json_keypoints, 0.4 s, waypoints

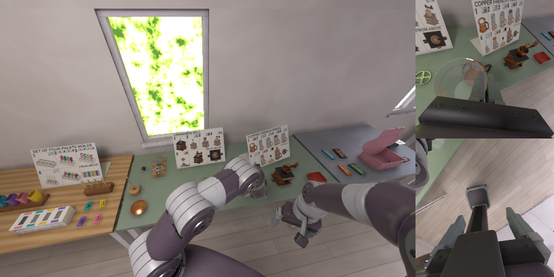R 310 -163 1285, 0 0 -100, 0 -100 0, 94. L 590 -36 1141, 77 3 -63, 4 -100 0, 10. Base. Camera 21 30 1867, 71 28 -65, 37 -93 0
{"right": {"points": [310.5, -163.4, 1405.2, 310.4, -106.4, 1285.2, 310.4, -220.4, 1285.3]}, "left": {"points": [497.3, -39.3, 1216.9, 590.7, -50.6, 1140.8, 589.5, -20.4, 1140.9]}, "base": [0.0, 0.0, 0.000]}

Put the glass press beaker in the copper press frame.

{"right": {"points": [310.6, -163.2, 1405.2, 310.6, -106.3, 1285.1, 310.6, -220.3, 1285.2]}, "left": {"points": [607.2, -38.1, 1204.0, 699.7, -43.9, 1127.1, 698.8, -23.9, 1127.2]}}
